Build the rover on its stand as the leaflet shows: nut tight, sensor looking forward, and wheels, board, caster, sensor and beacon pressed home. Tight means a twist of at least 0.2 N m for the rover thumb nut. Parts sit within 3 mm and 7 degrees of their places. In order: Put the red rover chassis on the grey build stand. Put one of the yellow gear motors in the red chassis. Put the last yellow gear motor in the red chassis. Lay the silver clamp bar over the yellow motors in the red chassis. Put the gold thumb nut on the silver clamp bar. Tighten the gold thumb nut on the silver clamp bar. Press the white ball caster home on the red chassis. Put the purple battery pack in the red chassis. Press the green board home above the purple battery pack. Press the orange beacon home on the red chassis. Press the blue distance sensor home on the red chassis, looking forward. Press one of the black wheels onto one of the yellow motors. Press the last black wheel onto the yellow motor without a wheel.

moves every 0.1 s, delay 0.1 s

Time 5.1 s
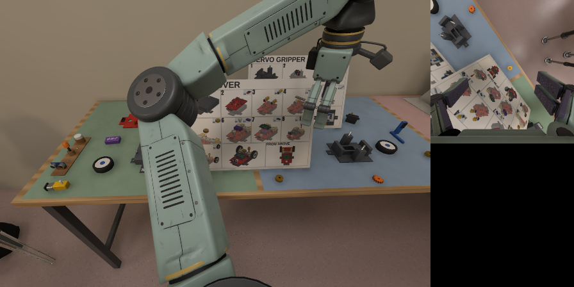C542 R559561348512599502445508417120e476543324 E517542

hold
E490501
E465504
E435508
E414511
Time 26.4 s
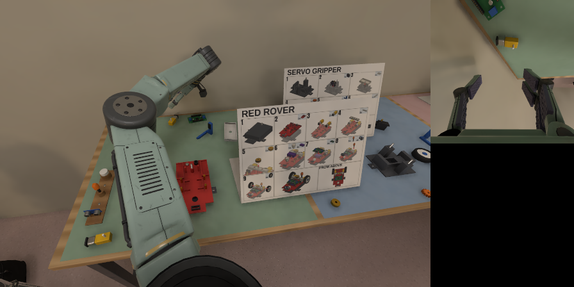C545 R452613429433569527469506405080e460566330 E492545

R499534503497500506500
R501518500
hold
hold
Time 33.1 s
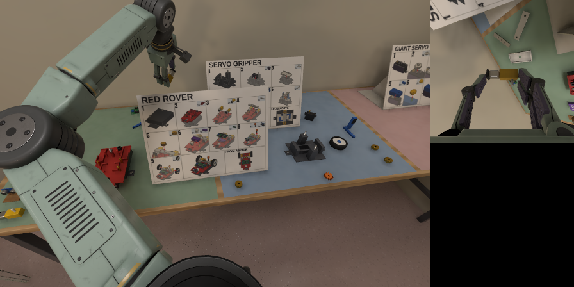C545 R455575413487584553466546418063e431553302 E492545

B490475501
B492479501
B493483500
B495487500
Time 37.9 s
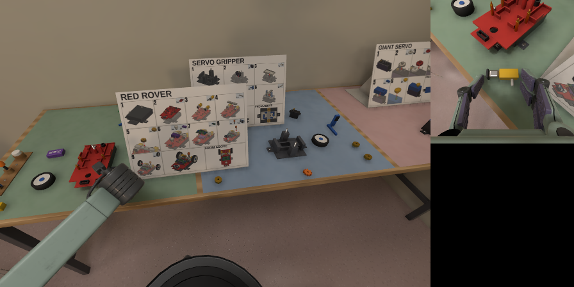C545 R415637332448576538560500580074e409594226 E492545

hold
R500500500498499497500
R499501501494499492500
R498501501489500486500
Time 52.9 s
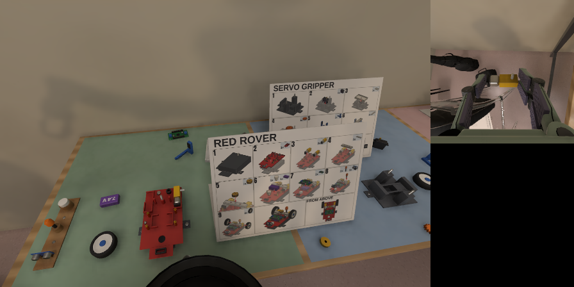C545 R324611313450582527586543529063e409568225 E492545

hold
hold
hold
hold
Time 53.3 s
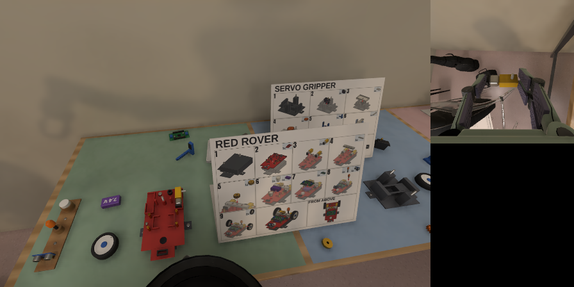C545 R324611313450582527586543529063e409568225 E492545

hold
hold
R516497501501495496500
R533497502502490492500
R548497502504485491500
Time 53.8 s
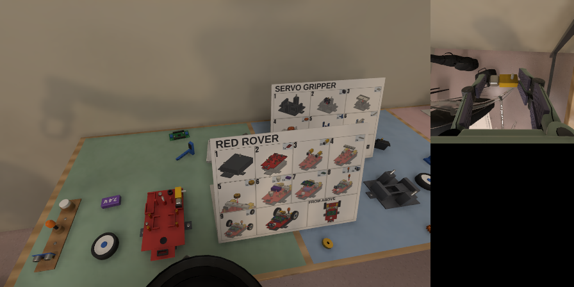C545 R328610314452584526585539534063e410567223 E492545

R557499503507482491500
R562500504509481493500
R564501504510480494500
R563502503511480493500
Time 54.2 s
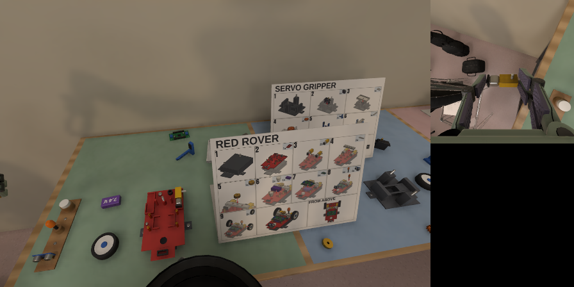C545 R353610315454586523576525559063e413564216 E492545

R562502504511481491500
R563503504512481490500
R563503504512481490500
R564504504511481489500
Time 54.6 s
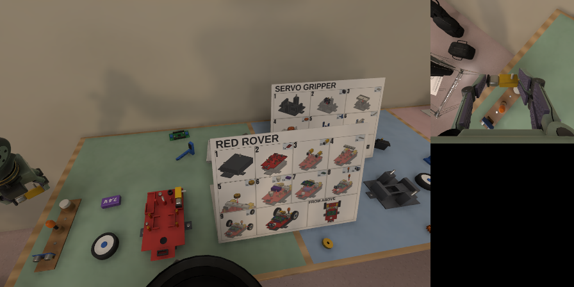C545 R379611317457587525558505581063e415564211 E492545

R563504504510481488500
R562505504509482484500
R561506504507482480500
R559506503503483474500
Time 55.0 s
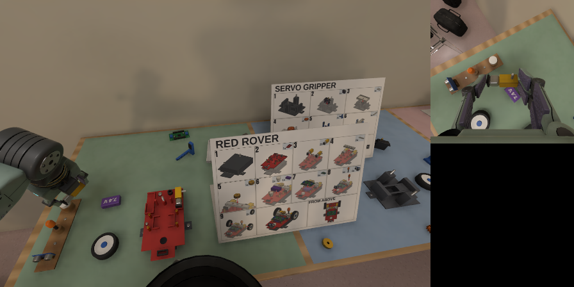C545 R406612318467590528532483593063e413567213 E492545

R555506503499485470500
R547507503495488468500
R543507503493489466500
R538507502491491466500
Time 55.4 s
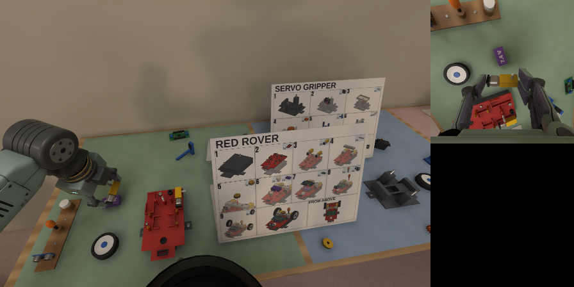C545 R428615320503598521502479598063e410573220 E492545

R534508501489493468500
R528511501489494472500e495528517
R523513501491495477500e498527512
R513509500495497487500
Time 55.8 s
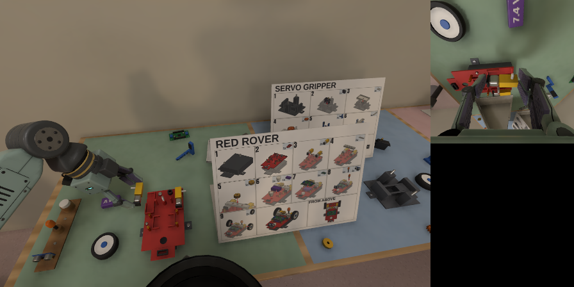C545 R441618320543590510486496599063e408583226 E492545

hold
hold
R500500500500500500500
hold
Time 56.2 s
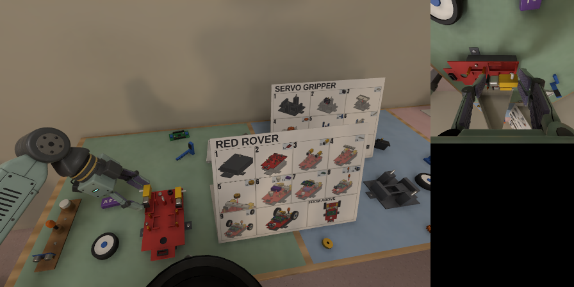C545 R444621320549587508484500599063e408585226 E492545

hold
R500501500
R500502500
hold
hold
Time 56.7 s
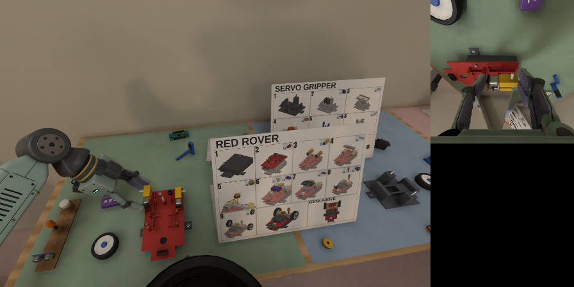C545 R444622320549587508484500599063e408585226 E492545

R500504500499500504500
R501508501499501507500
R502509501499501509500
R501509501499500509500
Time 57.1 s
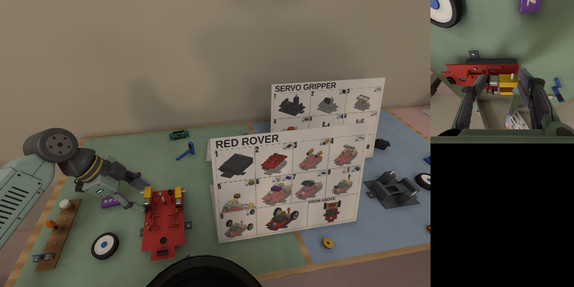C545 R444624320542591506485500599063e408582228 E492545

R500508500
R500507500500500502500
R500504500
R501503500500500500500
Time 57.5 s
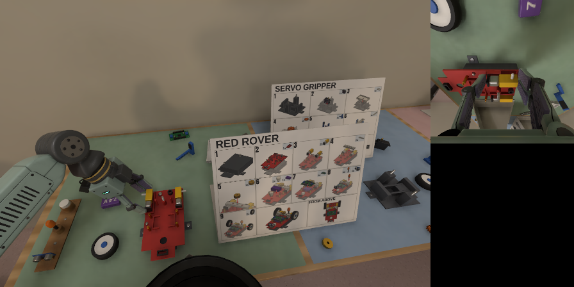C545 R444627321537593506484500599063e408581228 E492545

R502503499500500498500
R502504498501500496500
R500506498502500492500
R498505498502500489500
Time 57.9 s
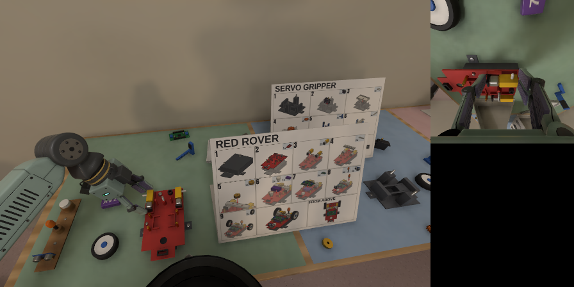C545 R444628320543590507484499599063e408585226 E492545

R498504499501500491500
R499504500
hold
hold
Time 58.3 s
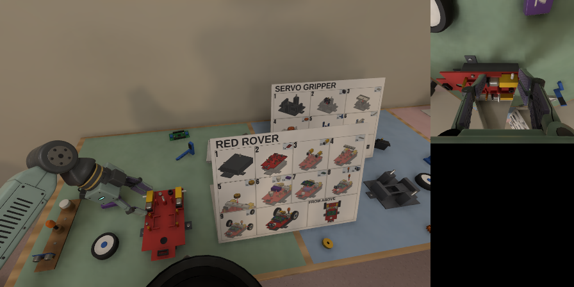C545 R444629320550586508484500599063e409589225 E492545

R500501500500500501514
R500501500500500501511
R500501500
hold
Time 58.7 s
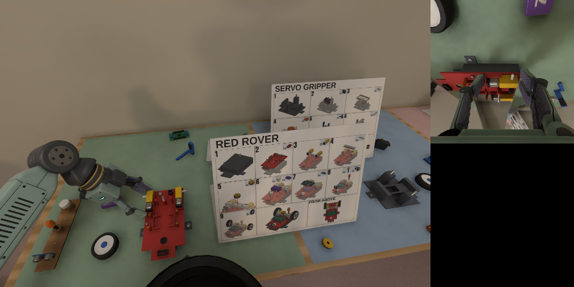C545 R444630320550586508484500599074e409589225 E492545

hold
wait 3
R501487500500501501500
R502474503502502504461
R508473512508507513500
